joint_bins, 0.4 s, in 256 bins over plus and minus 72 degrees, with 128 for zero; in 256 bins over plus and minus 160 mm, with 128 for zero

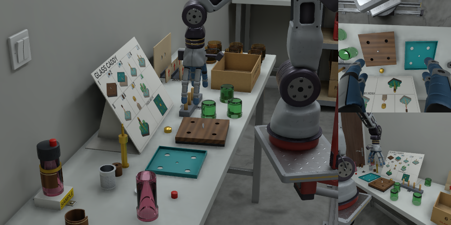R joints 11 -5 134 0 51 -80, 612 -57 1011, 0 0 -100, 35 94 0, 126, tips 18 -74 147, 18 74 147, -18 74 147, -18 -74 147. Torso joints 365. Base. Camera 854 1592 1672, -9 -91 -40, -99 10 -2

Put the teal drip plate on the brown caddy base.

128 126 130 128 128 128 255 128 128 128 128 128 128 128 128 128 128 128 128 99 128 128 128
